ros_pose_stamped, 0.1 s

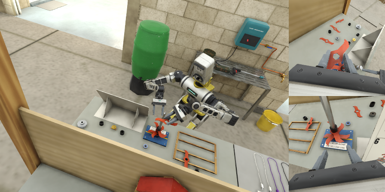R 478 -21 131, 43 59 -68, 81 -59 0, 60. L 598 144 299, 66 -30 -68, -42 -91 0, 41. Base. Camera 1323 533 1169, -56 -50 -66, -76 63 18
right_pose: {position: {x: 0.4776, y: -0.0210, z: 0.1314}, orientation: {x: -0.816, y: -0.418, z: -0.357, w: 0.181}}
right_gripper: {position: 0.0600}
left_pose: {position: {x: 0.5981, y: 0.1444, z: 0.2987}, orientation: {x: 0.896, y: -0.196, z: 0.389, w: 0.083}}
left_gripper: {position: 0.0411}
base: {forward: 0.0000, left: 0.0000, turn_left: 0.000}

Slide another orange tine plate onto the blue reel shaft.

right_pose: {position: {x: 0.4775, y: -0.0209, z: 0.1314}, orientation: {x: -0.816, y: -0.418, z: -0.357, w: 0.181}}
left_pose: {position: {x: 0.5687, y: 0.1127, z: 0.3267}, orientation: {x: 0.894, y: -0.208, z: 0.388, w: 0.089}}
left_gripper: {position: 0.0310}
base: {forward: -0.0001, left: 0.0000, turn_left: 0.000}
